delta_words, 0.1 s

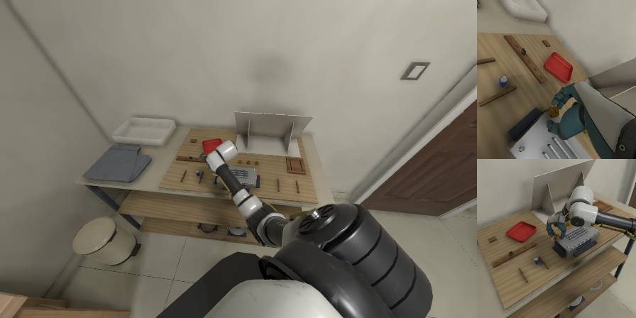R -86 639 574, -1 100 0, -25 0 97, 31, tips 15 23 124, 24 70 125, 6 70 125, -10 40 65, -22 39 58. Base. Head -39 45. Camera 719, 0 72 70, 100 0 0

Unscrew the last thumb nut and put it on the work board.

R left 1 down 1 cw 28 tipright 1 close 1t500500500i500500500m500500500r500500500l500500500 B500500500
